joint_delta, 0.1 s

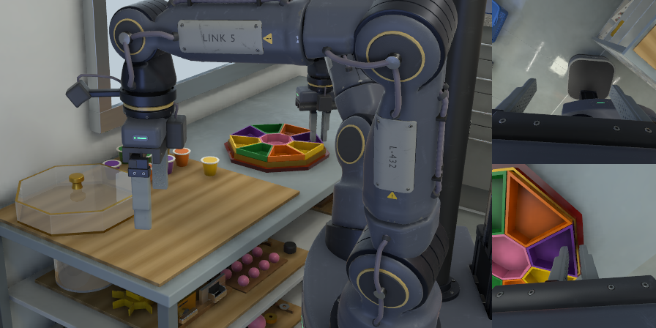R joints 51 25 -38 87 17 53 -16, 147 -661 37, 0 0 -100, -97 -25 0, 16. L joints -23 6 -6 96 -19 84 20, 386 198 265, 0 0 -100, 0 -100 0, 110. Torso joints 507. Base. Camera 202 1103 705, 6 -92 -39, -100 -7 2

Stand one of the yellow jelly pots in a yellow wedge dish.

R490487494496489516509536 B500500500
